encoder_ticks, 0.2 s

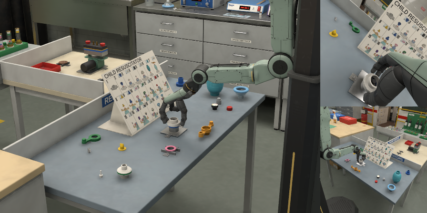R joints -19 -12 94 -5 -46 8, 462 142 55, -1 0 -100, 97 24 -1, 63, tips 20 16 149, 30 97 150, 8 98 150, -13 48 80. Torso joints 802. Base. Camera -915 1670 994, 64 -67 -39, -73 -68 -2
1829,1913,3115,1996,1530,2133,63,20,16,149,30,97,150,8,98,150,-13,48,80,802,0,0,2048

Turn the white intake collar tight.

1878,1917,3112,2131,1531,1914,63,20,15,148,30,98,150,8,98,150,-13,48,79,802,0,0,2048
